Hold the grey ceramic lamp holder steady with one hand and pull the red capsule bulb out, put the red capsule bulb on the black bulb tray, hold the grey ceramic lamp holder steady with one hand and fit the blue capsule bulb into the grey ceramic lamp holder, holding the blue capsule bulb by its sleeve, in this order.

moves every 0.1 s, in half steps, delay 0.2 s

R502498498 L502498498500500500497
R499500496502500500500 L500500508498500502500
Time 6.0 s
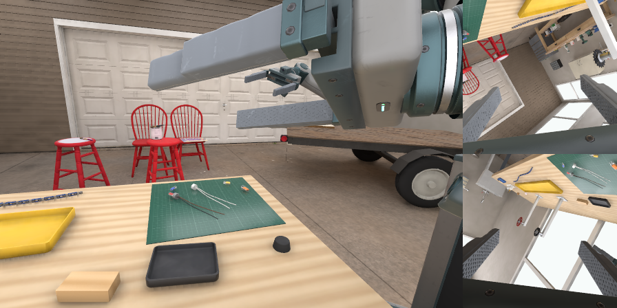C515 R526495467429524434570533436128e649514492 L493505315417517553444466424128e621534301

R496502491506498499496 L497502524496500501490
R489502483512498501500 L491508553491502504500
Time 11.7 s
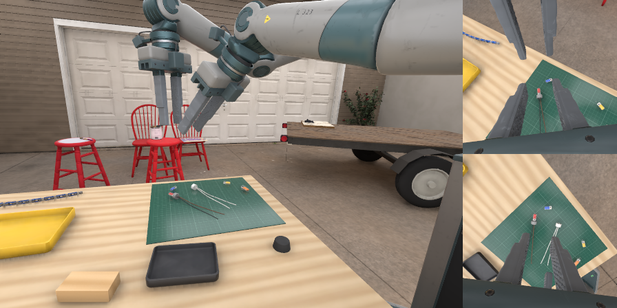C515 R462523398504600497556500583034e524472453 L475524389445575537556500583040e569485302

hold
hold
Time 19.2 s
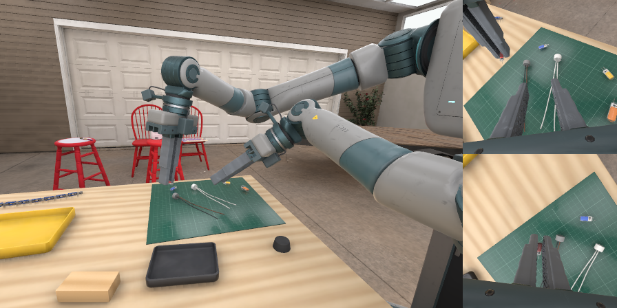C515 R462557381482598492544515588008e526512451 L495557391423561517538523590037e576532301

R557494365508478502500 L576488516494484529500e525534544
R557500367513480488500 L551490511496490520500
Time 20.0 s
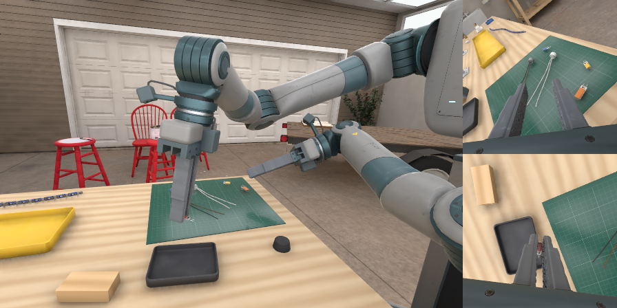C515 R480558339487599496522506597008e522512417 L514555395409541502518536592040e582541311

R510520484
hold
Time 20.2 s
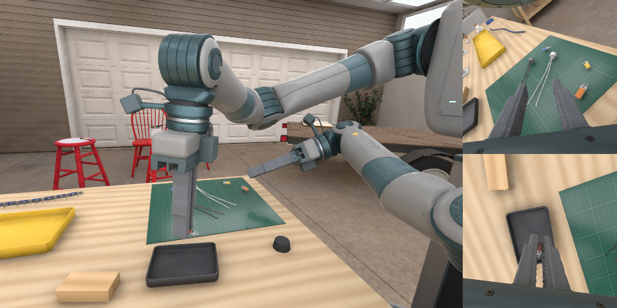C515 R482560333495600500518501598008e522511408 L514555395409541502518536592040e582541311

hold
hold
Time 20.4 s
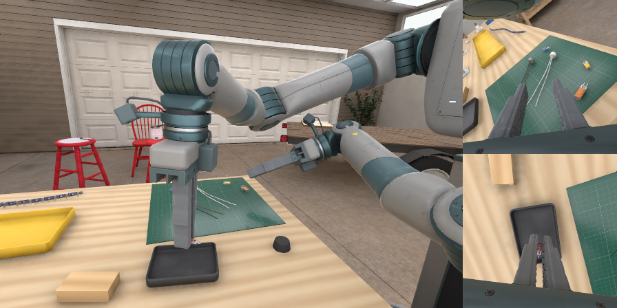C515 R483563331497600501516500599008e523511406 L514555395409541502518536592040e582541311

hold
R500508498
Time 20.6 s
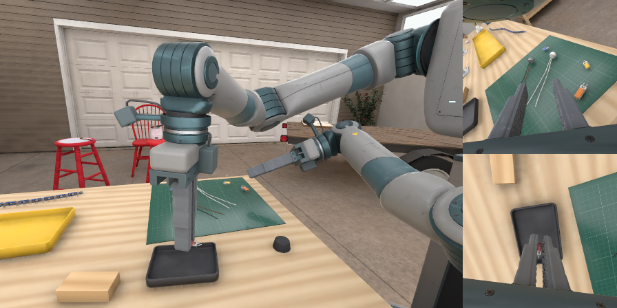C515 R483563331497600500515500599008e523512405 L514555395409541502518536592040e583541311

R501520496
R501530496
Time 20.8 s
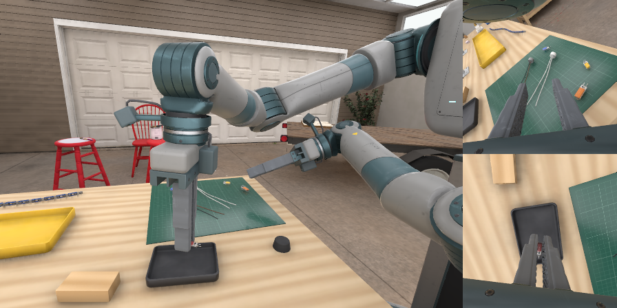C515 R483563331497600500515500599008e523512405 L514555395409541502518536592040e583541311

R501534496
R500532498
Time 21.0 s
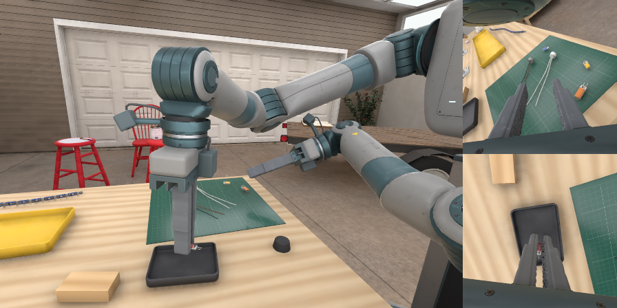C515 R483565330497600500515500599008e523512405 L514555395409541502518536592040e583541311

R502528498
R502518498
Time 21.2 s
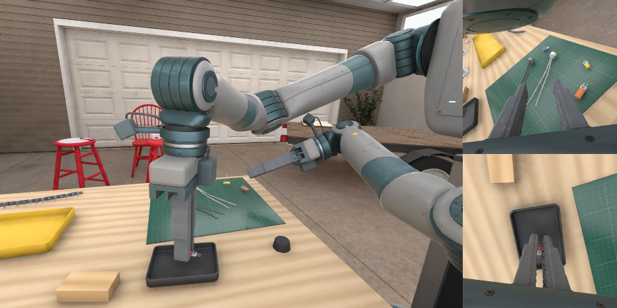C515 R483568330497600500515500599008e524513405 L514555395409541502518536592040e583541311

R502510498502500500512
hold
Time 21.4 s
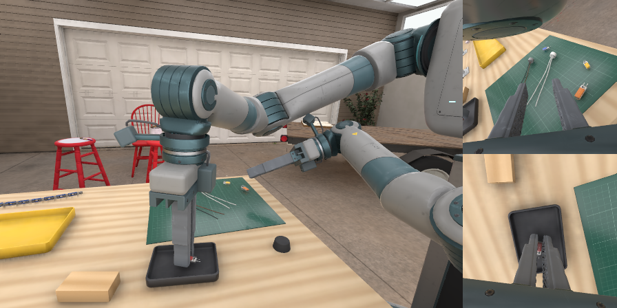C515 R483570330497600500515500599008e524514405 L514555395409541502518536592040e582541311

hold
hold
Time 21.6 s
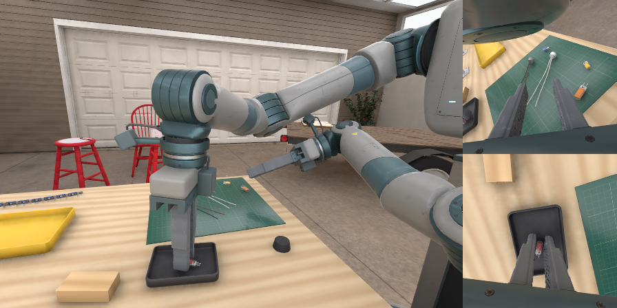C515 R483571330497600501515500599020e525515404 L514555395409541502518536591040e582541311

hold
hold
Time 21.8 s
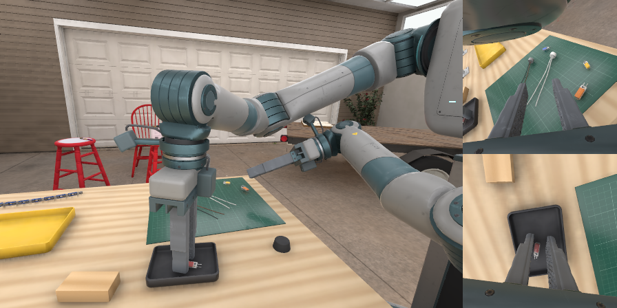C515 R483572330497600501515499599020e525515404 L514555395409541502518536592040e582541311

hold
R502482500500496502500
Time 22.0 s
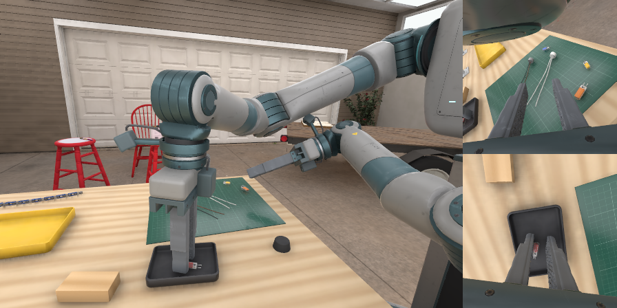C515 R483572330497600501515499599020e525515404 L514555395409541502518536592040e582541311

R502466502500492502500e490480508
R497444516499482506500
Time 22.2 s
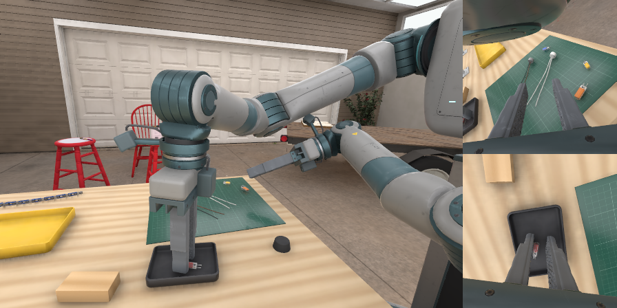C515 R483571330497600501515499599020e525515404 L514555395409541502518536592040e582541311

R493434531498474510503
R487436552497466516500
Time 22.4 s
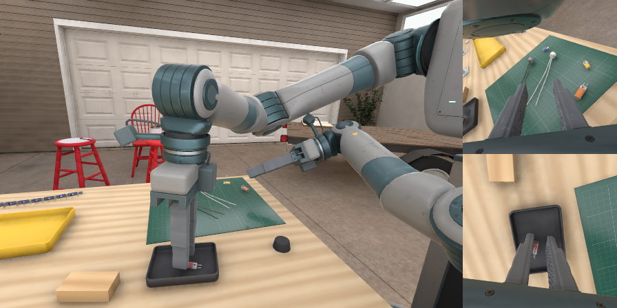C515 R483569330496600501513500599020e524514405 L514555395409541502518536592040e582541311

R482446566496462520500
R478458577495460523500
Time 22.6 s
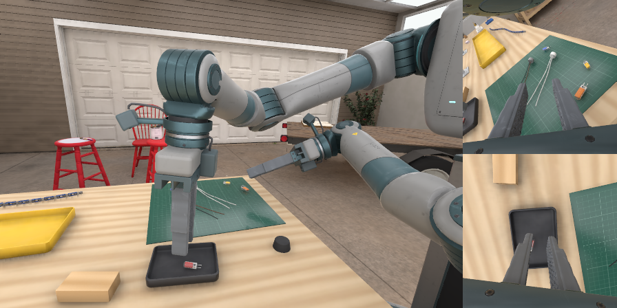C515 R482563333493600500505501600023e523512408 L514555395409541502518536592040e582541311

R477468581497458524500
R476476585499458524500
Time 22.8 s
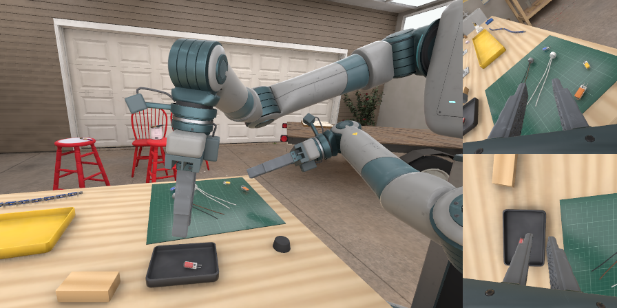C515 R480559339487599497494502600023e521511415 L514555395409541502518536592040e582541311

R476478587501458525503
R473480590503458523500
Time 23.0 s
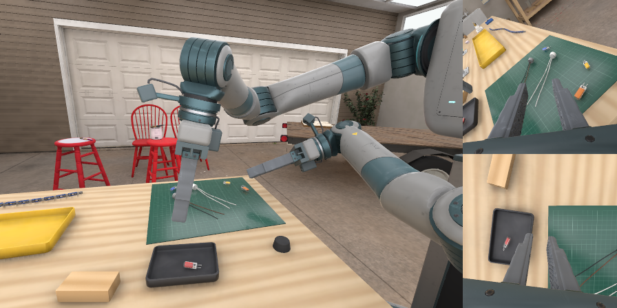C515 R478557345481598494482503598023e521510424 L514555395409541502518536591040e582541311

R472482594506456520500
R471486598510456512500e512472599
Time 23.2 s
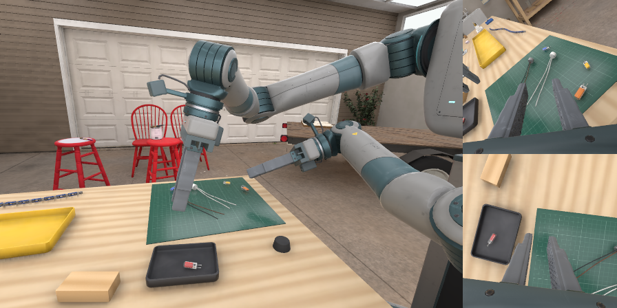C515 R476555352475596491470501596026e521510433 L514555395409541502518536592040e582541311

R471490598513454505500
R469492598516456499500
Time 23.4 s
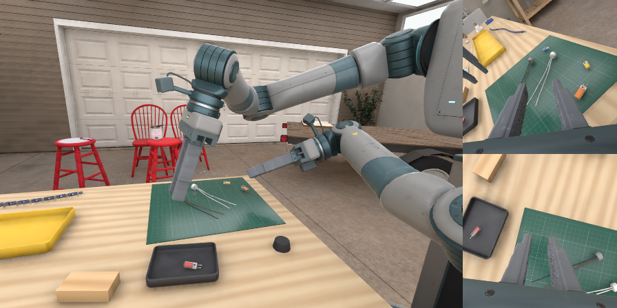C515 R473554360470595490459497591026e522509442 L514555395409541502518536591040e582541311

R472496594520456494500
R473498590519458488500
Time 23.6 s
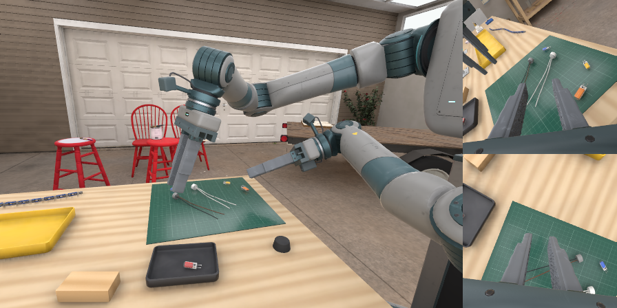C515 R470554368471595489448493585026e523506450 L514555395409541502518536591040e582541311

R474502586520460482500
R474502583519462477500
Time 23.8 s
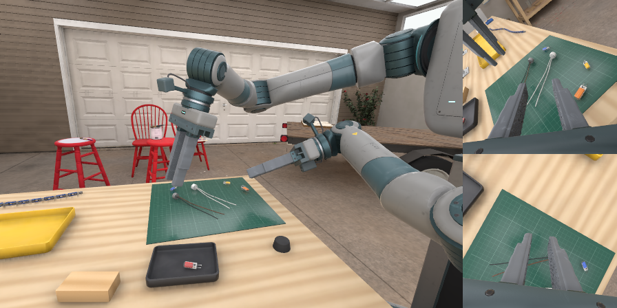C515 R468554376473596491438490577026e524504456 L514555395409541502518536591040e583541311

R477504579519462475500
R480508577518462475500
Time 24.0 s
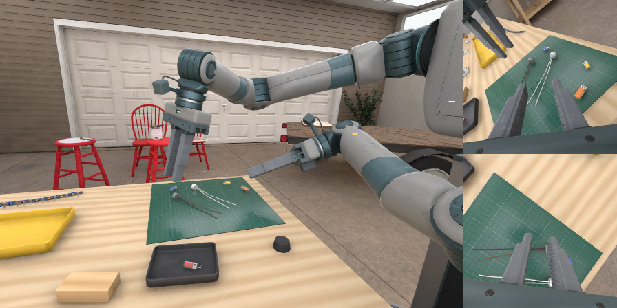C515 R465554383479598494429489569026e524501458 L514555395409541502518536592040e583541311

R480512574518462475500
R482522568515462477500
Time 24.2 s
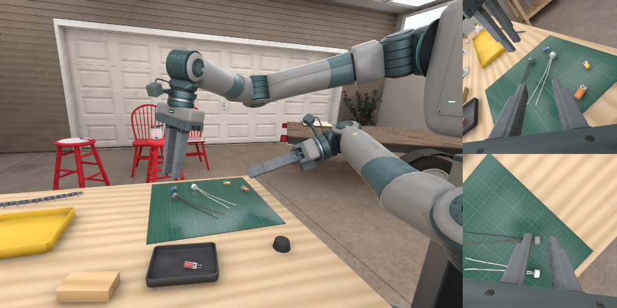C515 R463555389487599497421491561026e523499459 L514555395409541502518536592040e583541311

R483530560512464480500
R491536543507472485500
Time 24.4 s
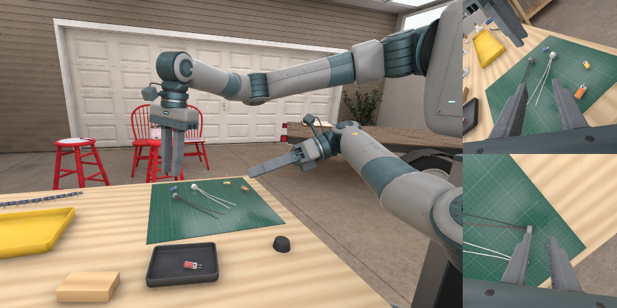C515 R461556396494600501414495551026e523497458 L514555395409541502518536592040e583541311

R496536528506480493500
R499526512503488496500
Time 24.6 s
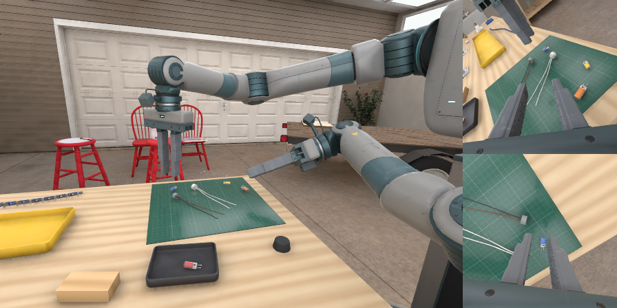C515 R460559400500600503409498542026e522496456 L514555395409541502518536592040e583541311

hold
hold
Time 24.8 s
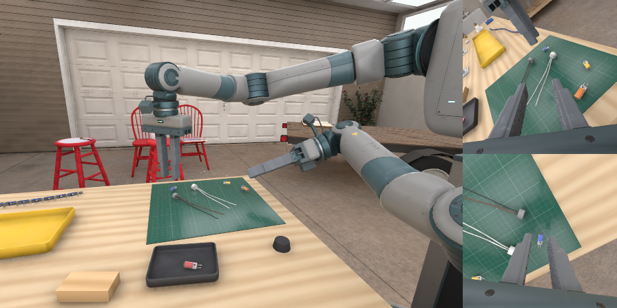C515 R459562402502600505407500537026e522497456 L514555395409541502518536592040e583541311

R502500498
hold
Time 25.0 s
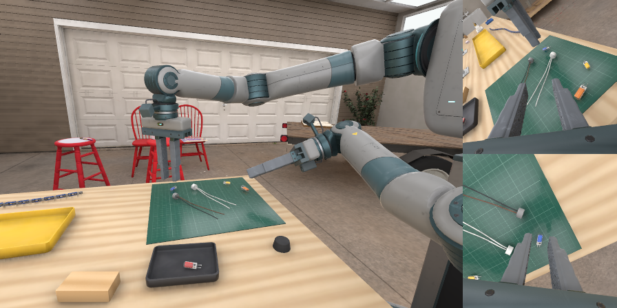C515 R459563403502600505407500536026e522498455 L514555395409541502518536592040e583541311

hold
R502508500500500502497
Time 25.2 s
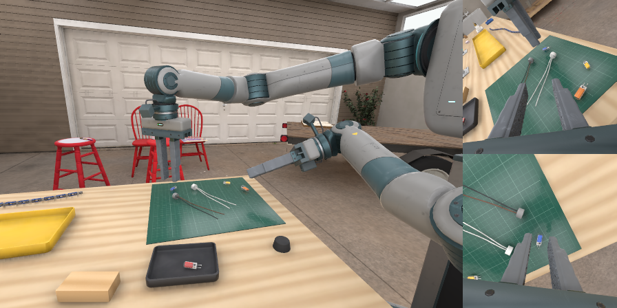C515 R459563403502600505407500536026e522498455 L514555395409541502518536592040e583541311

R504520501500502502494
R504532503
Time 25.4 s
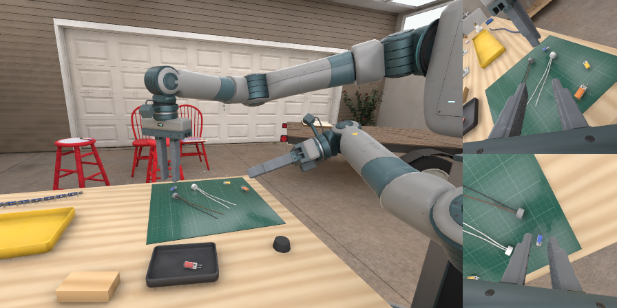C515 R459563403502600505407500536026e522498455 L514555395409541502518536592040e583541311

R504538503
R502538502
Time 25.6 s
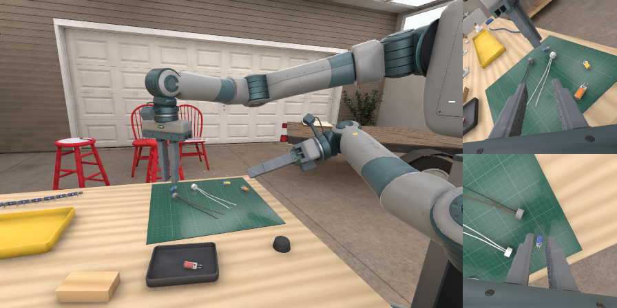C515 R459565403502600505407500536020e522499456 L514555395409541502518536592040e583541311

R504530501
R502518498
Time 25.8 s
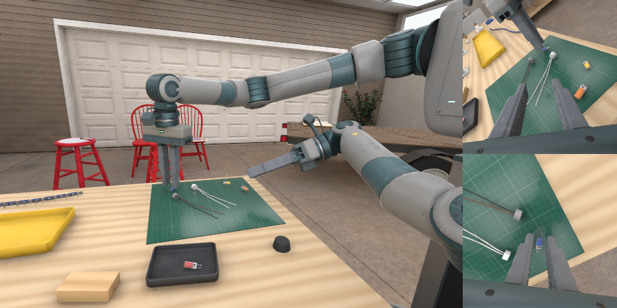C515 R459569403502600505407500537020e523500456 L514555395409541502518536592040e583541311

hold
hold
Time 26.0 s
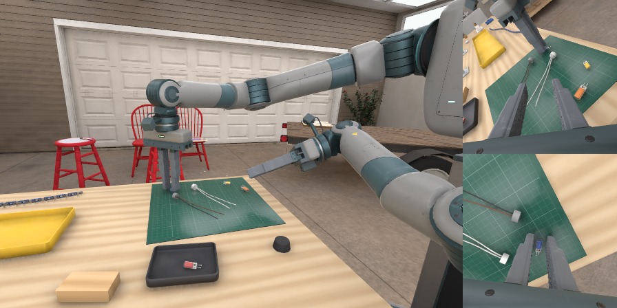C515 R459571403502600505407500537020e523501455 L514555395409541502518536592040e583541311

hold
hold
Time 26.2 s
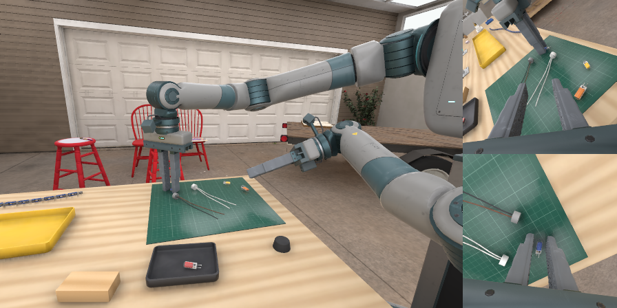C515 R459572403502600505407500537020e523502455 L514555395409541502518536592040e583541311

R504498501500500500480
hold
hold
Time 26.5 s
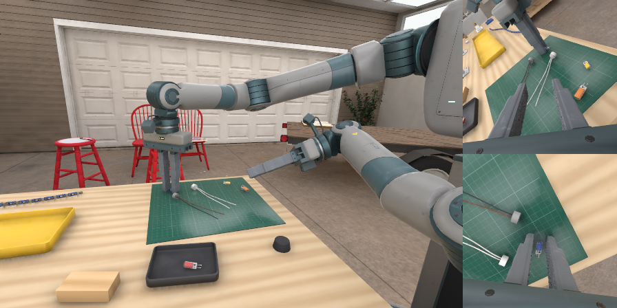C515 R459572403501600505407500537020e523502455 L514555395409541502518536592040e583541311

hold
R502488498500504500500e496490497
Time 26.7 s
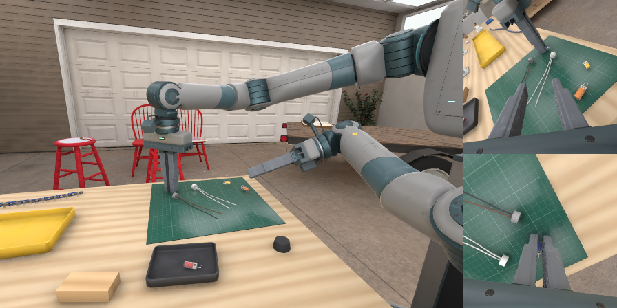C515 R459572403502600505407500537008e523502455 L514555395409541502518536592040e583541311

R502472498500508500500
R500454498500516502500
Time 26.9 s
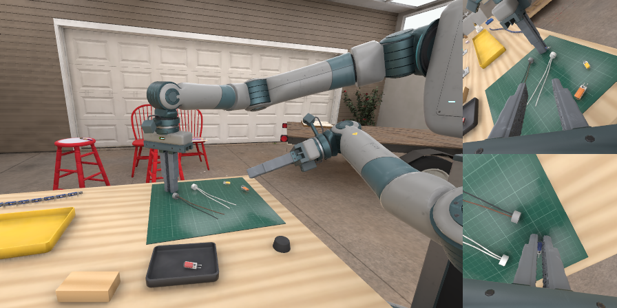C515 R459572403502600505407500537008e523502455 L514555395409541502518536592040e583541311

R500442498499528504500
R499442496499538504500
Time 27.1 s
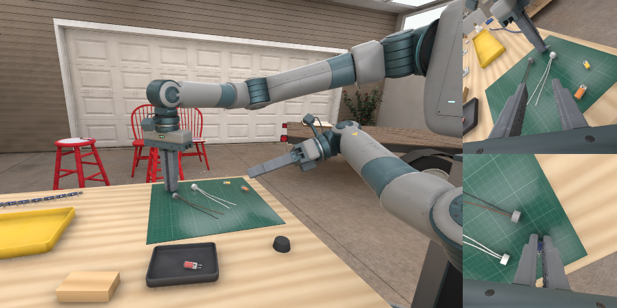C515 R459570403502600505408500539008e523501456 L514555395409541502518536592040e583541311

R499450496499546504500
R497462495499548506500
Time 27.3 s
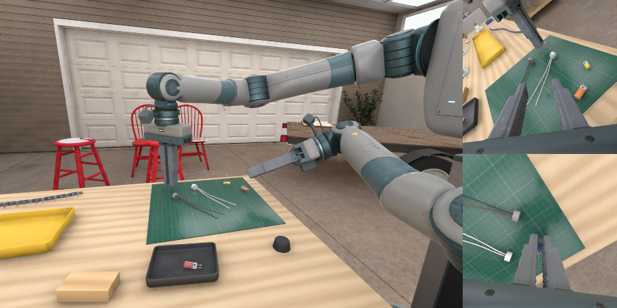C515 R459566403501600504411499546008e523499456 L514555395409541502518536592040e583541311

R497470495497550505500
R497476495496550507500
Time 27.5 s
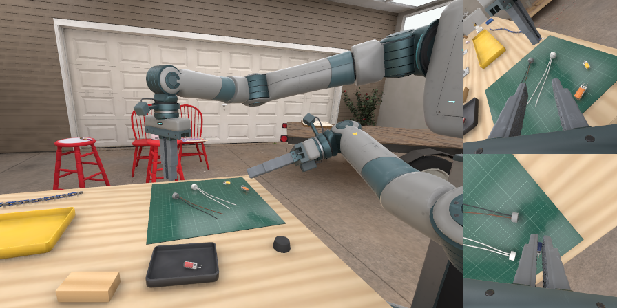C515 R459562403500600504418498557008e522498457 L514555395409541502518536592040e583541311

R497482495497550505500
R497486493497550505500
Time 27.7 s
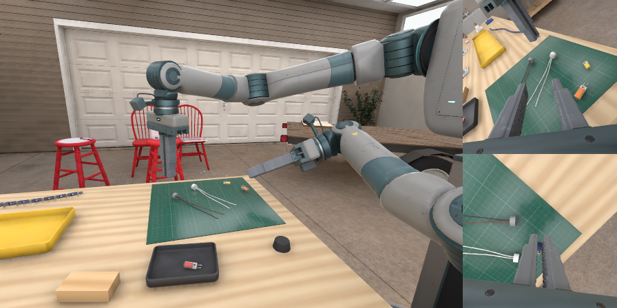C515 R458560402499600503427497568008e522498457 L514555395409541502518536592040e583541311

R497488493495550505500
R497490493495552503500
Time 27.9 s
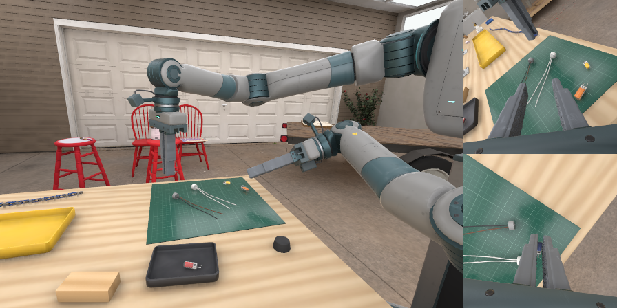C515 R458559402498600502437497578008e523498457 L514555395409541502518536591040e583541311

R495492495495552503500
R497494495496552501500 L496498497500500498500
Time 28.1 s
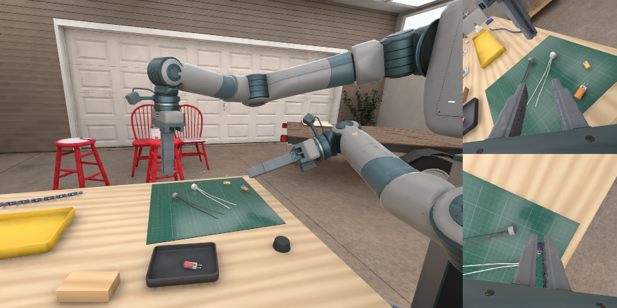C515 R457558402497600501449497586008e523498457 L514555395409541502518536592040e583541311

R497496493496550501500e496500491 L485496493501502494500
R497498493496550499500 L466496487503506486500
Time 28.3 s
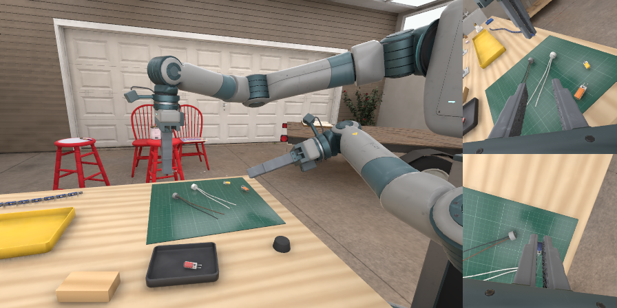C515 R457557401496600501463498593008e523499457 L514555395409541502518536592040e583541311

R495498493496550497500 L445496480507512477500
R495500495497550495500 L426496474511518468500e470456449
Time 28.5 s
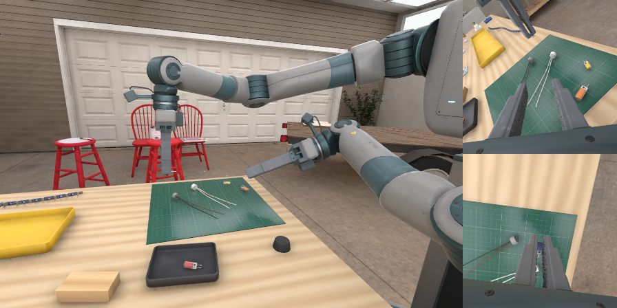C515 R456557401496600500476499597008e523499457 L513555395410543502519536591040e582541310

R495502495497550495500 L412494471512522462500e463444441
R497506493497550495500 L404494470515524460500e461436443
